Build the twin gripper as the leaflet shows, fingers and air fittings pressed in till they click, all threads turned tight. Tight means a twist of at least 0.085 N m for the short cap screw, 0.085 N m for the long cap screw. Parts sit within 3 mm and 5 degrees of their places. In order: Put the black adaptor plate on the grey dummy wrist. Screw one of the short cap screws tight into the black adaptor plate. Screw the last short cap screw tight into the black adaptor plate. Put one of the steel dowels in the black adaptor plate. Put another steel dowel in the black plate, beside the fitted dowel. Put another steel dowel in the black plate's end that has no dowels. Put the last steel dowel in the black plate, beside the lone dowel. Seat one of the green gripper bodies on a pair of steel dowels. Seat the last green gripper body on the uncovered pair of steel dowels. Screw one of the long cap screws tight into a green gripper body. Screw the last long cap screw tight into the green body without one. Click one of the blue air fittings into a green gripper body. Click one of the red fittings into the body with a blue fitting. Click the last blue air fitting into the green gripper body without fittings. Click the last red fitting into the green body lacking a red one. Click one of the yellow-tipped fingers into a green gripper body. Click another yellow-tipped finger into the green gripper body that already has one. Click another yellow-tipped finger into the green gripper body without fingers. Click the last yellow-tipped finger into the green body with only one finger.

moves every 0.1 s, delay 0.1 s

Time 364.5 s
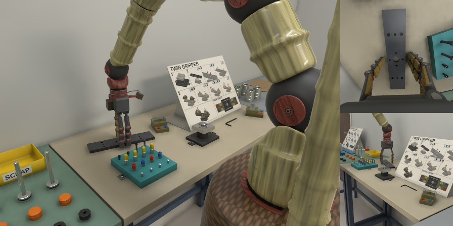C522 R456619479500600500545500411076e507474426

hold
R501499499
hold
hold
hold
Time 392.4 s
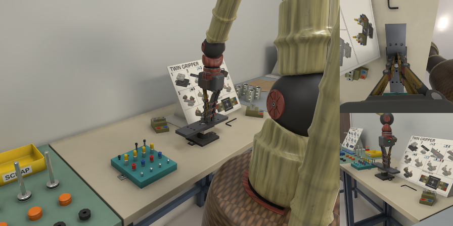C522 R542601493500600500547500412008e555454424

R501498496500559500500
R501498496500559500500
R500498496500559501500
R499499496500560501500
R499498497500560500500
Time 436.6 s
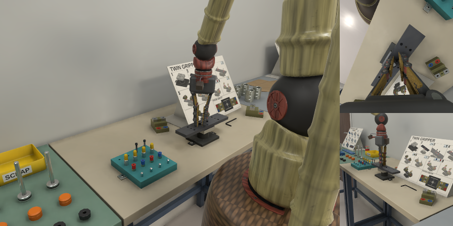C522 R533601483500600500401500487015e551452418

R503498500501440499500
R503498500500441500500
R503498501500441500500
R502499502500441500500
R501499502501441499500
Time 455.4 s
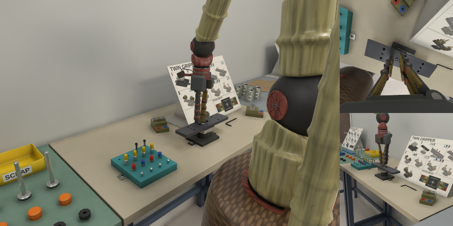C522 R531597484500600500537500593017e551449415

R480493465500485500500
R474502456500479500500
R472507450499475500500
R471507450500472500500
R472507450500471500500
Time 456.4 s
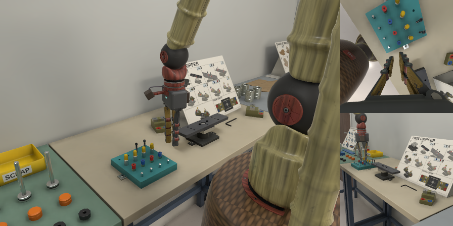C522 R503603437501600502455499589017e539445395

R493526487498496501500
R498522496
R501513499
R502505499500500501500
R501499500
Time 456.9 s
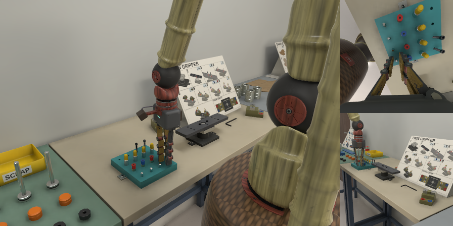C522 R501613434501600500452500588017e533450399

hold
hold
hold
hold
hold
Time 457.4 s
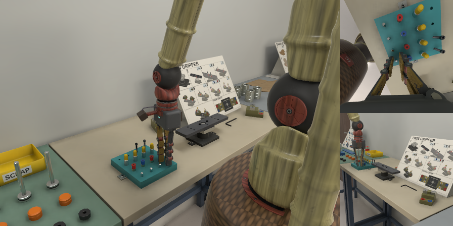C522 R501613434500600500452500588017e533450399

R502499500
hold
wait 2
R500498500500500500482
hold
hold
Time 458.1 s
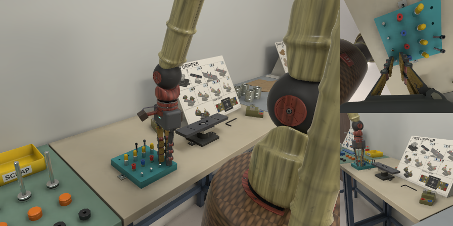C522 R501613434500600500452500588017e533450399

hold
R501498500
hold
hold
hold
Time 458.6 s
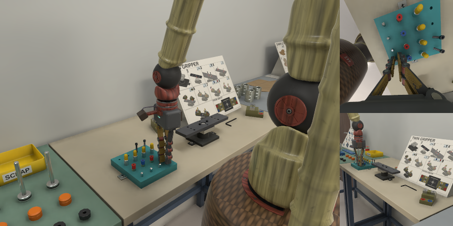C522 R501613434500600500452500588007e533450399

R501490500
R502481502
R508472510
R517470518500499500500
R526476531500497500500
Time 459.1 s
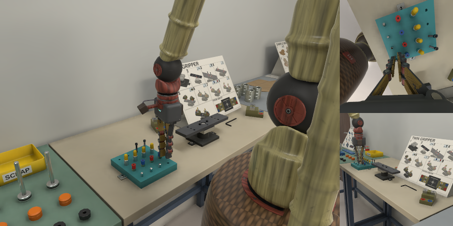C522 R503604437500600500452500588006e540445395

R533485540500496499500
R536489544500495499500
R537489545501494499500
R537489544501494499500
R537490543501494498500
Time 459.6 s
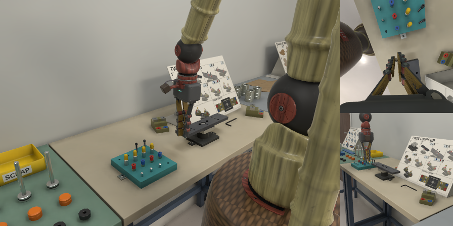C522 R520597458499600500444500583006e549444402

R536489543501493498500
R536490543501493499500
R536489543501494499500
R536489543501494499500
R535490542501495499500
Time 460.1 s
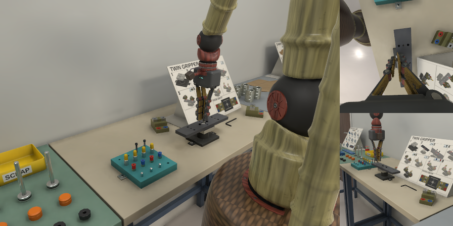C522 R539592481499600500435499576006e556447412

R533493539501496499500
R526502530500497499500
R518512520501498499500
R509518510
R503517503
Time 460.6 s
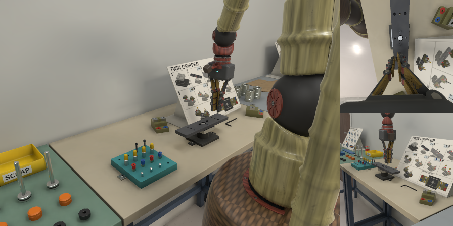C522 R552593498499600500431500572006e560452423

R500511499
R500503498
R501499498500500500500
hold
hold
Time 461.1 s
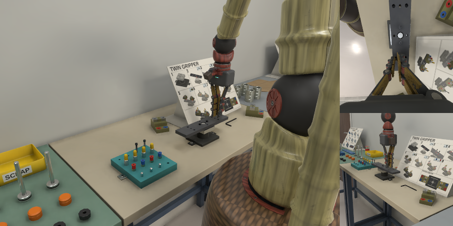C522 R552598498500600500431500572006e560454425

hold
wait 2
R500498498
R499498497
hold
hold
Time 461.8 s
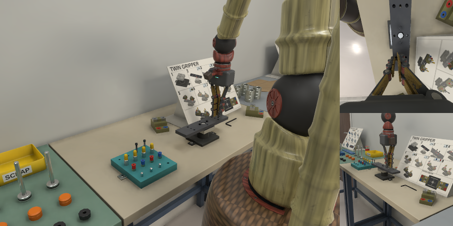C522 R552598497500600500431500572006e560453424

hold
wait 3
R500499499
R500501499
R500502499
R501503499
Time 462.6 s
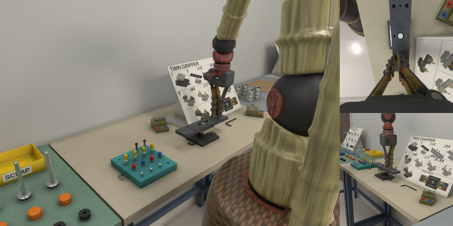C522 R552599498500600500431500572006e560454425

R501503499
R500503498
R500503498
R500504499
R500502499
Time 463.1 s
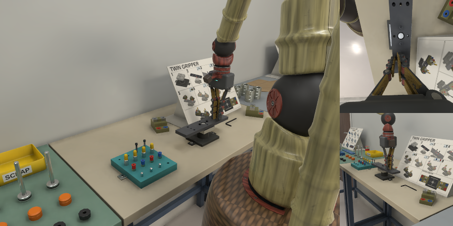C522 R552601498500600500431500572006e559455426

R500498499
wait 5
R500498499500500500510
hold
hold
hold
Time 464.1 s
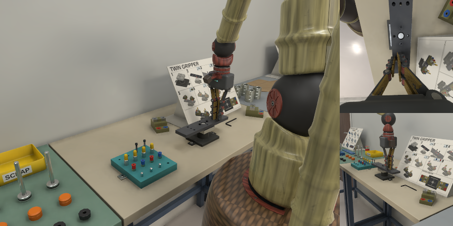C522 R552601498500600500431500572008e559455427

hold
hold
hold
hold
R500490498
R499482496
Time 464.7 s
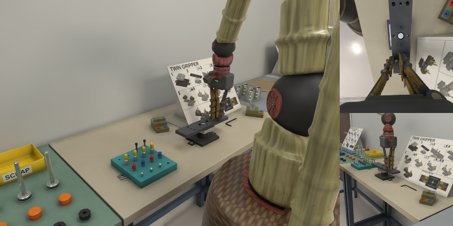C522 R552600498500600500431500572016e559455426

R493479489
R486482480500501500500
R476490470500502500500
R469499462500503500500
R466504457500504500500
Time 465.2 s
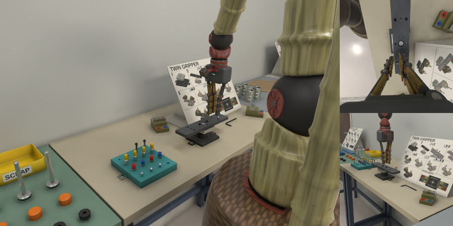C522 R544594488500600500432500574016e556448415

R466504456500505500500
R466504456499505501500
R466504456499505501500
R466504457499506501500
R466504456500506501500
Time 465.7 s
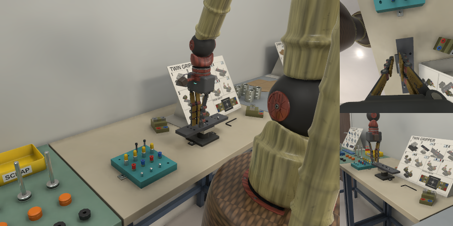C522 R526596466501600501439500579016e549445404

R465504456499506501500
R465504456499505501500
R465504456499505501500
R466505456499505501500
R466506458499504502500
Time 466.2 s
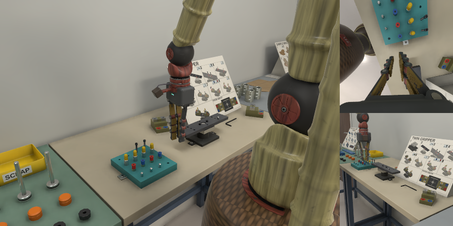C522 R506600441501600501448500586016e542444394

R469509460499504502500
R476516470
R485523480499501501500
R493524491
R497520498
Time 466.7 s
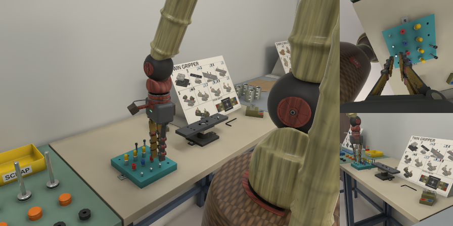C522 R495608427501600501451500587016e532448394

R501512500
hold
hold
hold
hold
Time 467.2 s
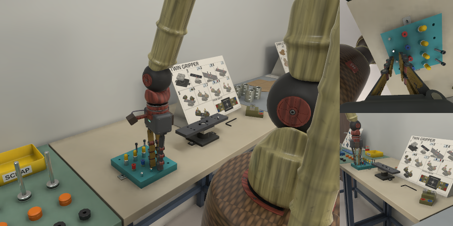C522 R495613427500600500452500588016e530450396

hold
hold
R501499500
R502499501
hold
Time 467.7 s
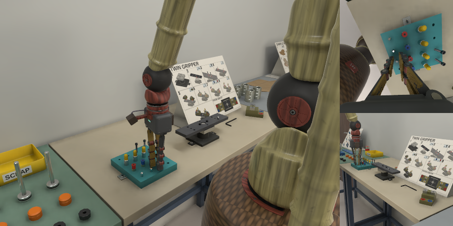C522 R495613427500600500452500587016e530450396

hold
hold
R501498500500500500483
hold
R500498500
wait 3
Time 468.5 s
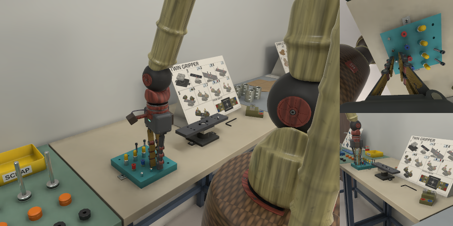C522 R495613428500600500452500588008e530450396

hold
hold
R502490500
R503481502
R508473510
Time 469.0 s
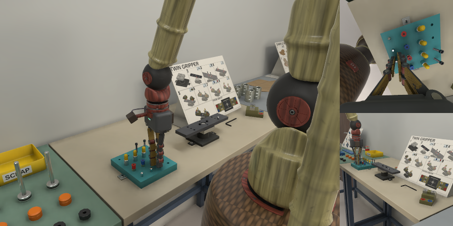C522 R495609428500600500452500587006e533448394

R515471520500499500500
R523476533500498500500
R530484542500497499500
R532489547500496499500
R532489548501495499500
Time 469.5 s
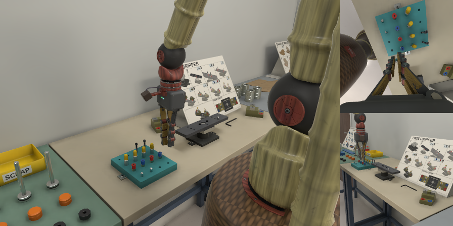C522 R506599445499600499448500585006e542444396

R533489547501495499500
R534489545501495499500
R533489546501494499500
R533490546501494498500
R532490546501494498500
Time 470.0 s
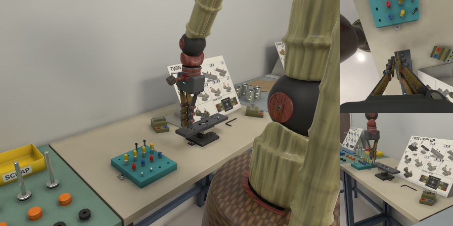C522 R523593469499600499440500580006e549445406

R532490546501494499500
R532489545501495499500
R532489545501496499500
R531491544501496499500
R528496541501496499500
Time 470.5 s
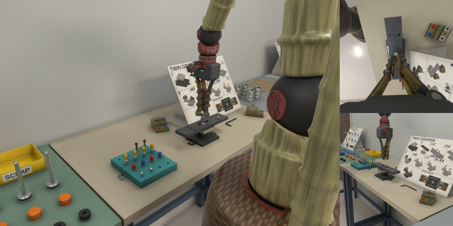C522 R540589494499600499433500574006e555449418

R522507530501497499500
R514517519
R507520509
R502518502
R500511499
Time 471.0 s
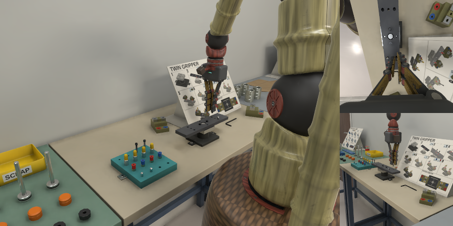C522 R546597504500600500431500572006e557455428

R500503498
hold
hold
hold
hold
hold
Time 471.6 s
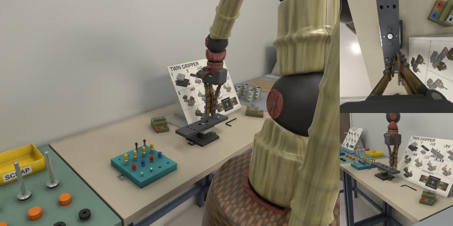C522 R546598503500600500431500572006e557456428

R500498498
hold
hold
R500498498
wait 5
R500499499
R500501499
R500502498
R500503498
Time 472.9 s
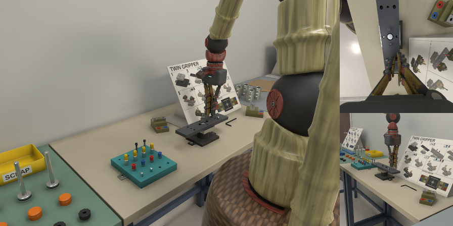C522 R546599503500600500431500572006e557456429

R500503498
R500503499
R500503499
R500503499
R500502498
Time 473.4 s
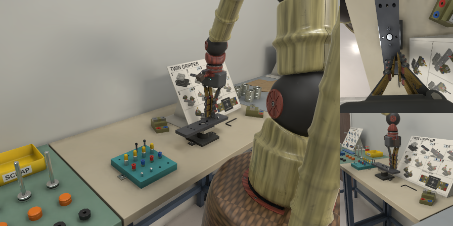C522 R546601503500600500431500572006e556458430

R500498498
hold
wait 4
R500498499500500500510
hold
hold
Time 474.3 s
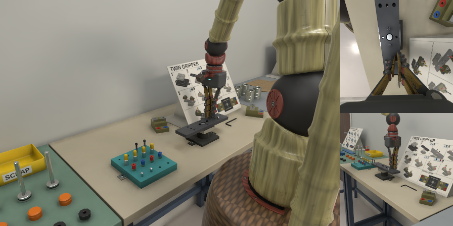C522 R546601503500600500431500572009e556458430

hold
hold
R501498498
hold
hold
